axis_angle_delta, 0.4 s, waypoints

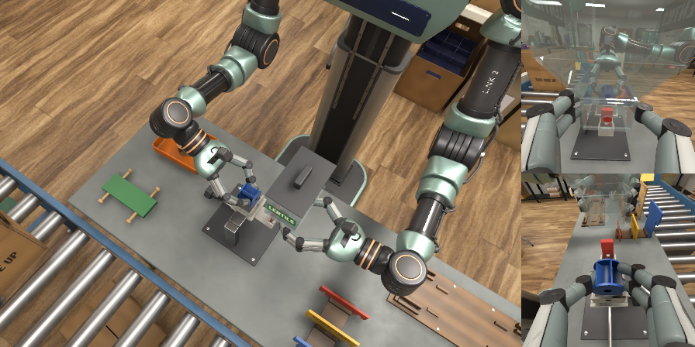R 499 -33 975, -2 82 -57, 100 2 -1, 22, tips 0 -20 145, 12 21 147, -12 17 145. L 497 86 1022, 0 -99 -14, -100 0 0, 55, tips 0 36 145, 12 -36 147, -12 -36 147. Base. Camera 787 153 1725, -41 -22 -88, -56 83 5

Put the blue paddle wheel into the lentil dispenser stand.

right position: -0.1 0.0 -2.6; gripper: 0.7; thumb: 0.0 1.0 -0.4; index: 0.0 -0.9 -0.3; middle: 0.0 -0.3 -0.1
left position: 0.0 0.0 0.1; gripper: 4.1; thumb: 0.0 -2.3 -0.6; index: 0.0 1.9 -0.3; middle: 0.0 1.9 -0.3
base: 0.0 0.0 0.0
